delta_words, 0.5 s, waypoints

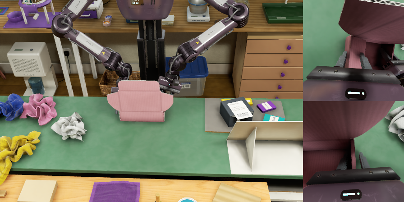R -207 1177 1304, -9 76 -65, -100 -7 6, 35. L -2 1132 1311, -37 88 -30, -93 -37 6, 41. Base. Camera 1203, -3 65 76, 100 5 0

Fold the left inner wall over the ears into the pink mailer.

R left 1 down 9 near 2 tipnear 1 L left 3 down 20 near 14 tipnear 16 ccw 4 tipright 13 close 3 B500500500
